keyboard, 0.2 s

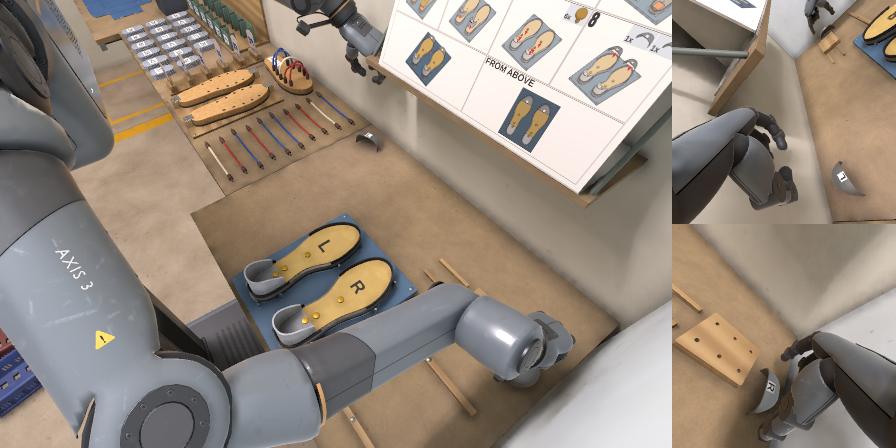R 269 607 178, 12 98 -16, 87 -2 50, 60, tips 17 -6 123, 28 99 125, 6 44 75, -13 40 67. L 55 473 796, 15 98 15, -80 3 60, 12, tips 17 -26 107, 26 -66 109, 6 -44 75, -13 -40 66. Base. Camera 1529, -5 79 60, 100 6 0

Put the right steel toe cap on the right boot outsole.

R> d9 f2 s4 q1 l1 x1
